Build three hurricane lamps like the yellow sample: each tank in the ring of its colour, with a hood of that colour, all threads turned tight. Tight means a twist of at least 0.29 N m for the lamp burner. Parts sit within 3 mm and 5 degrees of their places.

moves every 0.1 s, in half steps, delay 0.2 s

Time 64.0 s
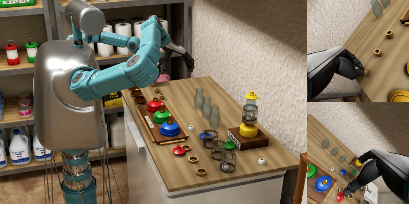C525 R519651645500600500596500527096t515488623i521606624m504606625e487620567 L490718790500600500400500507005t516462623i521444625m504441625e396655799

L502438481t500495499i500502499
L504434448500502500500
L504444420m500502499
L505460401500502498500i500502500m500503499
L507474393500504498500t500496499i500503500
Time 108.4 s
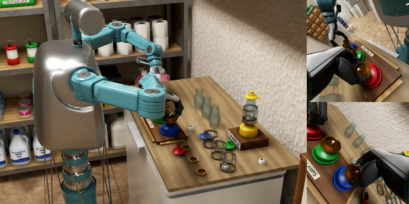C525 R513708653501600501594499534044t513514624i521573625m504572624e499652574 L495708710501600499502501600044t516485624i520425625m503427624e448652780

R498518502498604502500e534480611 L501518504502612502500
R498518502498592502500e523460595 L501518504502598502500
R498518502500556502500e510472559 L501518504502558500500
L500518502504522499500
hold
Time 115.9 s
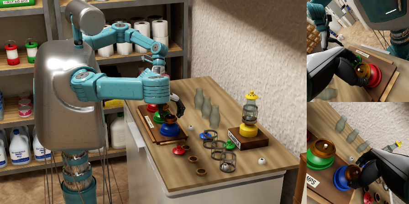C525 R512707653500600499589500546061t515508625i521584626m503583625e497642571 L495707710499600501489499599061t515492625i522416625m504415625e445647783

R500502498500432502500e475492464 L502500498498428498500
R500502498500436502500 L500502500498432500500e489452498
R500500500502438500500 L500500500500434500500
R500500500502438500500 L500500498500436500500
R500500498500436500500 L502502498500432500500
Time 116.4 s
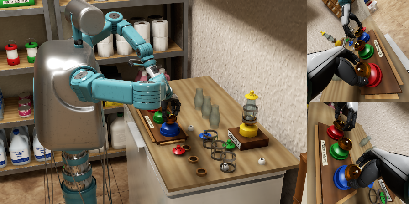C525 R512707653500600499550501587061t515508625i521585626m504584626e491640563 L495707710500600500434499575061t515491625i522416625m504415625e441636784

R502500500500432500500e507524505 L504500501500428500500e522510487
R500502500500430500500e514550509 L504500501500424498500
R498502498500420500500 L504500499500416498500
R498502498500406500500 L502500500500402500500e562504443
R500500500500398500500 L502500502500392500500
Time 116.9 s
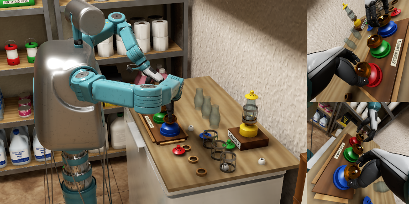C525 R512708652500600499492501600061t515508625i521585626m504584626e492644563 L495707710500600500402500521061t515491625i522416625m504415625e445636781

R500502498500396500500m500499500 L502502502500390500500m500501500e571504415
R500502498500396500500t500505500i500496500m500495500 L500504500500390500500t500496500i500505500m500505500
R500500500500396500500 L500502500502390502500e555506416
R500502500498422500500i500496500m500495500 L498502500502418502500t500496500i500505500m500505500e535488432
R500504500498462500500t500504500i500495500m500495500 L498502500502460502500t500496500i500505500m500505500
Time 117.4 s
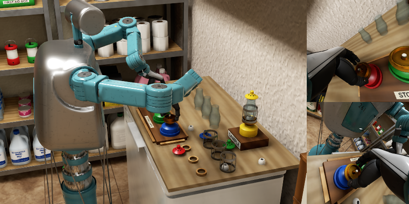C525 R512708652500600501416500555057t515511625i521583626m504581626e501651578 L496707710500600499427500432057t515489625i522418625m504418626e461638764

R500510498t500504500i500495500m500495500 L498510500t500496500i500505500m500505500
R500518498t500504500i500495500m500494500 L498522500t500496500i500505500m500506500
R502520500498526498500t500499500i500494500m500495500 L500522500500528500500t499500500i499500500m500505500
R502520500498568498500i500494500 L500520498498570502500e476496545
R504518499498596498500i500494500 L499520496497600505500m501504501e459498571
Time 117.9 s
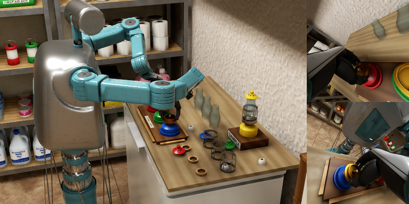C525 R511708652499600501407499537047t515513625i521575626m504575625e504652585 L496708711501600501443502418047t516486625i521424626m503425625e465637756

R505518497498604498500i500493500m500496501 L497520496499610504500t500499500e446502586
R505518497498606498500i500498500 L495520497499612504500t500499500e436506588
R505520497498606500500t501502500 L493520497499612504500t500499500m501504501e431504581
R503520495498600500500i500499499m500496501 L493520497499606504500e436500566
R503520493498588500500t501502500 L494520499499596504500e448496547
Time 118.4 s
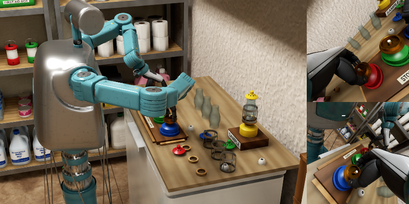C525 R511708653501600501462500592048t514510625i521572626m504573625e497650569 L496708710501600501401502488048t515488625i521423625m504426624e455635771

R501520494498578502500e484492483 L492520500499586506500m500504501e465488527
R499518494496568503500e491504487 L492520500499572506500e482480510
R497518495496558503500e496520493 L492520502499560506500e493474497
R497518496497552505500e502524500 L493520504499554506500t500495500i500503500m501500501
R497518496499550504500 L495520503501550504500t501482498i500511498m501504500e504498497
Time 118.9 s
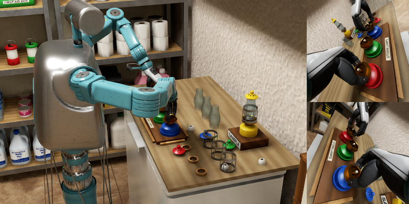C525 R512708653502600501536499593048t514510624i521572625m504572625e490647560 L496708709502600500423501564049t515488624i521423625m503426624e443629781

R497518496499552504500 L495520503501552504500t502470494i500518496m501508499e505548513
R495518497497556505500t502503500m500500501 L496520503501558504500t503465491i500520495m501510498e506582521
R496518499497558505500t502516498i499491498m500496499 L496520503501562506500t503465491i500520495m501511498e509594516
R496518499499562504500t503529495i499484496m500492498 L496520503501566504500m500511498e515594505
R496518499499576504500t504536492i499479494m500489498 L497520505501582504500e530582486
